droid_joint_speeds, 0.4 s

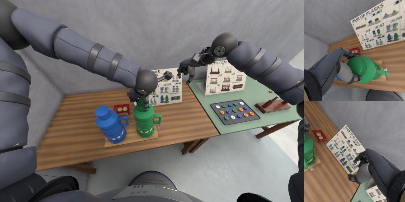R joints 87 44 -73 101 78 -71 21, 574 -129 1156, 0 0 -100, 80 59 0, 27, tips 15 17 124, 15 76 125, 7 43 74, -10 40 66, -21 39 59. L joints 122 19 -119 121 84 -81 136, 446 75 1089, -6 -8 -99, -80 -60 10, 55, tips 15 -12 124, 24 -82 125, 6 -81 125, -10 -43 56, -22 -42 51. Torso joints 774. Base. Camera 128 6 1482, 65 5 -76, 7 -100 0

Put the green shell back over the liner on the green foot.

[0.00, 0.00, 0.00, 0.00, 0.00, 0.00, 0.00, 0.71, 0.000, 0.000, 0.000, 0.000, 0.000, 0.000, 0.000, 0.000, 0.000, 0.000, 0.000, 0.000, 0.000, 0.000, 0.000, -0.03, -0.01, -0.02, 0.00, -0.03, 0.01, 0.02, 0.59, 0.000, 0.000, 0.000, 0.000, 0.000, 0.000, 0.000, 0.000, 0.000, 0.000, 0.000, 0.000, 0.000, 0.000, 0.000, 0.000, 0.000, 0.000, 0.000]
